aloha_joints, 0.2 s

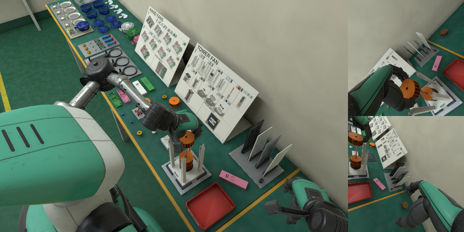R joints 116 89 -85 109 106 -76 -11, 448 -363 333, 0 0 -100, 84 54 1, 66, tips 15 6 124, 24 87 125, 7 87 125, -10 40 66, -21 39 60. L joints 101 29 -77 123 63 -100 74, 413 -2 283, 3 11 -99, -98 22 0, 49, tips 16 -14 124, 23 -77 126, 6 -78 126, -10 -40 61, -21 -40 55. Torso joints 245. Base. Camera 102 -333 985, 38 48 -79, 76 -65 -4
[1.769, 0.498, -1.336, 2.152, 1.106, -1.747, 1.296, 0.51, 0.016, -0.014, 0.124, 0.023, -0.077, 0.126, 0.006, -0.078, 0.126, -0.010, -0.040, 0.061, -0.021, -0.040, 0.055, 2.031, 1.559, -1.485, 1.897, 1.842, -1.327, -0.188, 0.69, 0.015, 0.006, 0.124, 0.024, 0.087, 0.125, 0.007, 0.087, 0.125, -0.010, 0.040, 0.066, -0.021, 0.039, 0.060, 0.245, 0.000, 0.000, 0.000]

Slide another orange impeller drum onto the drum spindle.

[1.750, 0.510, -1.352, 2.157, 1.080, -1.729, 1.293, 0.36, 0.017, -0.029, 0.122, 0.023, -0.069, 0.125, 0.006, -0.070, 0.123, -0.010, -0.040, 0.061, -0.021, -0.040, 0.055, 2.031, 1.559, -1.485, 1.896, 1.841, -1.327, -0.188, 0.70, 0.015, 0.005, 0.124, 0.024, 0.087, 0.125, 0.007, 0.087, 0.125, -0.010, 0.040, 0.066, -0.021, 0.039, 0.060, 0.245, 0.000, 0.000, 0.000]
